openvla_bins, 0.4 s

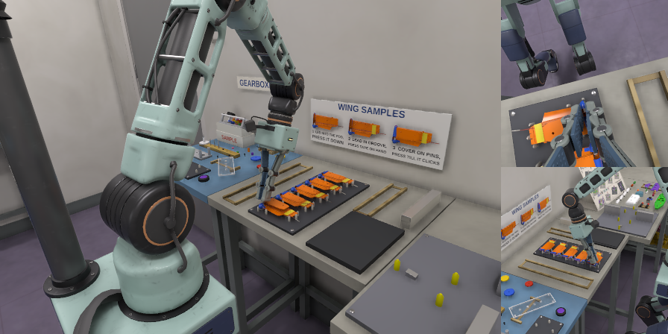R 36 69 825, -20 97 15, -66 -24 71, 7. Base. Camera 423, -7 -92 -38

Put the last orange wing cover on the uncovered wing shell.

128 131 129 129 128 127 15 128 128 128
